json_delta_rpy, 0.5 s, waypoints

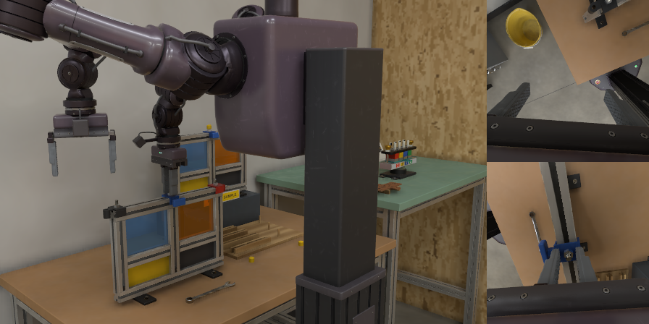R 458 3 998, 0 0 -100, 100 -8 0, 23. L 363 306 1115, 0 0 -100, -50 -87 0, 110. Base. Camera -686 857 1344, 70 -69 -19, -71 -71 -1

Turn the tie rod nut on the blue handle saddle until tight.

{"right": {"position": {"x": -0.9, "y": -0.8, "z": -0.1}, "rotation": {"roll": -0.1, "pitch": -0.3, "yaw": 53.3}, "grip": 0.00}, "left": {"rotation": {"roll": 0.1, "pitch": 0.0, "yaw": 0.0}}, "base": {"forward": 0.0, "left": 0.1, "turn_left": 0.0}}
